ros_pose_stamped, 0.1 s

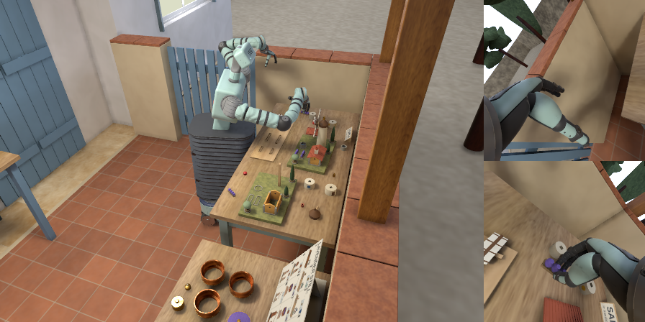R 538 94 101, 0 0 -100, 54 84 0, 9, tips 13 29 104, 20 49 105, 5 51 105. L 290 434 302, 0 0 -100, -71 -71 0, 81, tips 13 10 103, 18 -89 104, 3 -90 105. Base. Camera 399 -1949 1231, -12 79 -60, 99 12 -4
right_pose: {position: {x: 0.5379, y: 0.0943, z: 0.1014}, orientation: {x: 0.279, y: 0.960, z: 0.001, w: 0.002}}
right_gripper: {position: 0.0086}
right_thumb: {thumb_x: 0.0127, thumb_y: 0.0288, thumb_z: 0.1041}
right_index: {index_x: 0.0205, index_y: 0.0492, index_z: 0.1053}
right_middle: {middle_x: 0.0054, middle_y: 0.0508, middle_z: 0.1049}
left_pose: {position: {x: 0.2902, y: 0.4338, z: 0.3016}, orientation: {x: -0.924, y: 0.383, z: -0.001, w: 0.001}}
left_gripper: {position: 0.0806}
left_thumb: {thumb_x: 0.0128, thumb_y: 0.0103, thumb_z: 0.1033}
left_index: {index_x: 0.0178, index_y: -0.0891, index_z: 0.1042}
left_middle: {middle_x: 0.0034, middle_y: -0.0896, middle_z: 0.1052}
base: {forward: 0.0000, left: 0.0000, turn_left: 0.000}

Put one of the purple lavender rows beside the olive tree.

right_pose: {position: {x: 0.5373, y: 0.0539, z: 0.1358}, orientation: {x: 0.316, y: 0.949, z: 0.000, w: 0.001}}
right_gripper: {position: 0.0000}
right_thumb: {thumb_x: 0.0143, thumb_y: 0.0396, thumb_z: 0.1005}
right_index: {index_x: 0.0192, index_y: 0.0439, index_z: 0.1035}
right_middle: {middle_x: 0.0050, middle_y: 0.0462, middle_z: 0.1030}
left_pose: {position: {x: 0.2902, y: 0.4334, z: 0.3018}, orientation: {x: -0.924, y: 0.383, z: -0.001, w: 0.001}}
base: {forward: -0.0001, left: 0.0000, turn_left: 0.000}
